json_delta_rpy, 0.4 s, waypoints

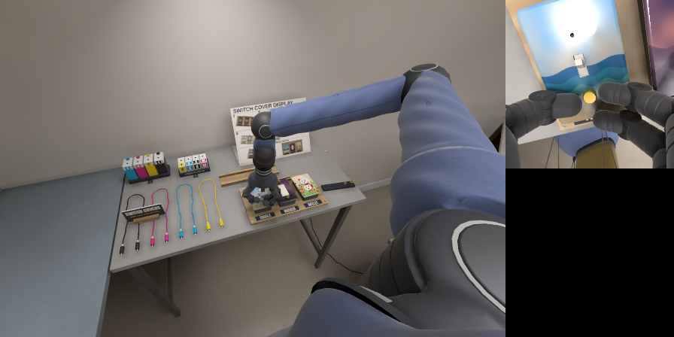R 577 -376 921, 0 0 -100, -56 -83 -1, 13, tips 0 -19 159, 15 18 160, -15 14 158. Base. Head -32 43. Camera 126 -52 1636, 62 -38 -69, -53 -85 0

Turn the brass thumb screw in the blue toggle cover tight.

{"arm": {"position": {"x": -0.8, "y": -5.9, "z": 0.4}, "rotation": {"roll": -0.3, "pitch": -0.2, "yaw": 43.7}, "grip": 0.09, "thumb": {"thumb_x": 0.0, "thumb_y": 0.7, "thumb_z": 0.0}, "index": {"index_x": 0.0, "index_y": -0.3, "index_z": 0.1}, "middle": {"middle_x": 0.0, "middle_y": 3.0, "middle_z": 2.0}}, "base": {"forward": 0.0, "left": 0.2, "turn_left": 0.1}}
